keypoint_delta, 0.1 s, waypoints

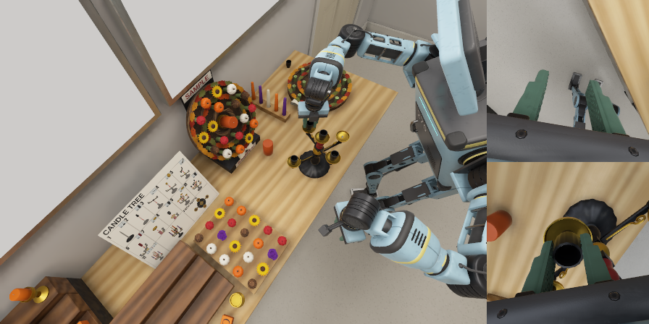R 187 886 627, 0 100 0, 100 0 -4, 29. L 226 843 179, 0 100 0, -13 0 99, 44. Base. Camera 1113, -9 88 46, 99 11 0

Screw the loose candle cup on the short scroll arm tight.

R500500501485499499517499499 L500500500 B500500500
